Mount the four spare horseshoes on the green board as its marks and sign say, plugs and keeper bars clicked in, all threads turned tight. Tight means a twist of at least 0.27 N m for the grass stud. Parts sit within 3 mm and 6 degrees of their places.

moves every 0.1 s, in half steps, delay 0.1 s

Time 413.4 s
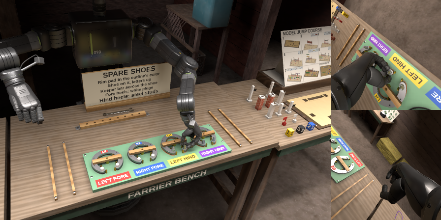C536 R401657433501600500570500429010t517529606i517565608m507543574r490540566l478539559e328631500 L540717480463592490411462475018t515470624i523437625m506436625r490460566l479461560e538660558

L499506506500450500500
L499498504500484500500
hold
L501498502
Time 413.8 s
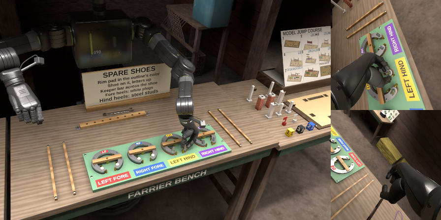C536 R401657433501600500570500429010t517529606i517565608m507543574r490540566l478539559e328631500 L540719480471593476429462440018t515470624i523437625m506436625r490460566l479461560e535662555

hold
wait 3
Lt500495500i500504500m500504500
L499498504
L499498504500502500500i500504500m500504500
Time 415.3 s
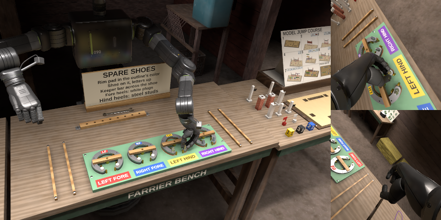C536 R401657433501600500570500429010t517529606i517565608m507543574r490540566l478539559e328631500 L540719480466593485416463461008t515466625i524439625m506447626r490460566l479461560e536661557

L503498495500622502500t500494498r500500497
L501496494500622500500t500493498i499504499m500502499r500500497l501500497
L497496493498624500500t500492498m499503499r500500497
L495496495498626500500t500490497i499505499m499504498r500500497l501499498e512490509
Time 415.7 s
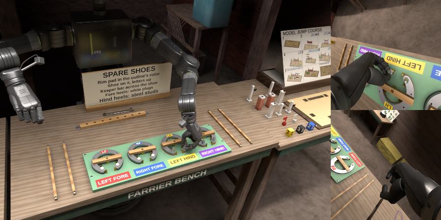C536 R401657433501600500570500429010t517529606i517565608m507543574r490540566l478539559e328631500 L540719480465593515414462535005t516464624i524440625m506447625r490460563l479461556e541659561

L493498496500624500500t500489496i499506498r500500497l500500498
L492498498500624500500t501489496i499507498m500504498l500500498
L490498500500624500500t501491497i499506498m501500500r500499497l500500498
L487498501500622502500t501490496m500500499l500499498
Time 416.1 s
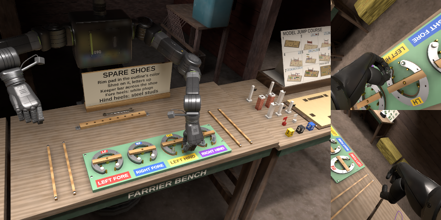C536 R401657433501600500570500429010t517529606i517565608m507543574r490540566l478539559e328631500 L541719479488593536471462588002t515463624i523440625m506451623r490460559l479460554e542658562

L483500502500624502500t500489496
L486500505500624500500t501489496i499508497m500502499r499499499l500499499e480492473
L490500506500626500500t503489497i499508498m500502500l500499499e473492467
L492500508500626500500e471490465
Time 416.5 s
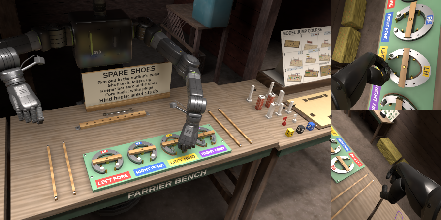C536 R401657433501600500570500428010t517529606i517565608m507543574r490540566l478539559e328631500 L540719479519593532546462581001t513462623i523440625m506451622r490459557l479459552e540657558

L493500511500624500500i499507498r500499499e471490465
L497500514500624500500
L499500514502624500500
L501500515502624500500
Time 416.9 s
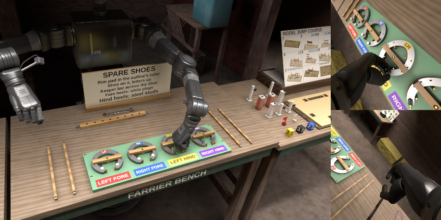C536 R401657433501600500570500428010t517529606i517565608m507543574r490540566l478539559e328631500 L539719479537593506591463518001t514463624i524441625m506452622r490458556l478459551e535655552

L503500515502616499500
L504500511500576498500t501487495m500498500r500499500
L500500508500534500500
L501500506
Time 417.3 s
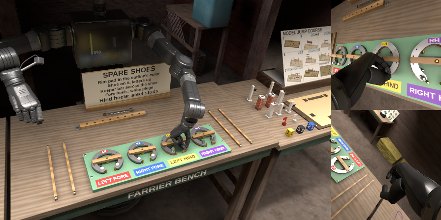C536 R401657433501600500570500428010t517529606i517565608m507543574r490540566l478539559e328631500 L539719479532593480579462452000t517463624i524441625m506454621r490458556l478459551e531654548

hold
Lt498488496m500498502
Lt499494498i499503499m500499501
Lt501500500i500501500m500500499
Lt500501500i500499500m500499500
Lt500501500i500498500m500497501
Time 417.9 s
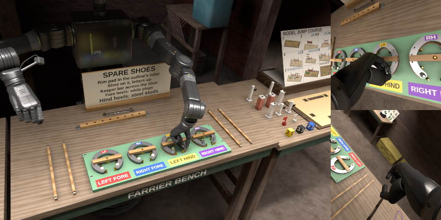C536 R401657433501600500570500429010t517529606i517565608m507543574r490540566l478539559e328631500 L539719479531593479578463449002t518464624i524441625m505454620r490457556l478459551e531654548

Lt500501500i500497500m500496501
Lt500502499i500497500m500495501
Lt500503499i500497500m500493501
Li500496500m500494501
hold
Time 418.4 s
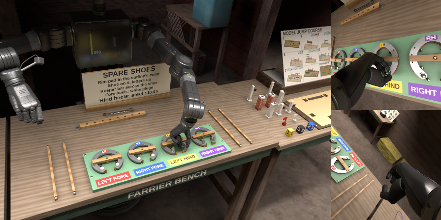C536 R401657433501600500570500428010t517529606i517565608m507543574r490540566l478539559e328631500 L539719479531593479578463449008t517467624i523440624m505449621r490457556l478459551e531654548

Li501495501m500497501
L501496504
L501490504m501499501
L501484502i501495502
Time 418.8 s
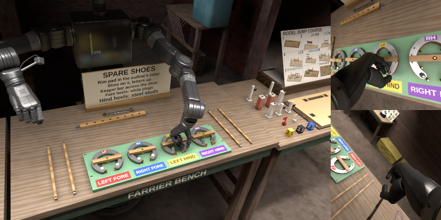C536 R401657433501600500570500429010t517529606i517565608m507543574r490540566l478539559e328631500 L539718480531593479578463449012t517468623i523438624m505445621r490457556l478459551e531654548

L501478502m500501500
L501472502t499500501i500501500m500497501r500501502l500501502
L501468502t498501501i499504499m500494502r500500504l500502505
L500468502500492500500m500494503r500501504l500501504
